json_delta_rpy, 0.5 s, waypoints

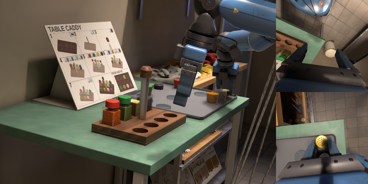R 266 -569 33, -3 -40 -91, -100 8 0, 39. L 267 238 174, 17 3 -98, -12 99 0, 94. Base. Camera 46 1284 422, 30 -93 -23, -94 -32 8

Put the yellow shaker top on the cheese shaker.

{"right": {"position": {"x": 40.4, "y": 58.2, "z": 60.5}, "rotation": {"roll": -0.3, "pitch": -0.1, "yaw": -7.7}, "grip": 0.35}, "left": {"position": {"x": -0.1, "y": 0.3, "z": -0.1}}, "base": {"forward": 0.1, "left": 0.1, "turn_left": 0.0}}
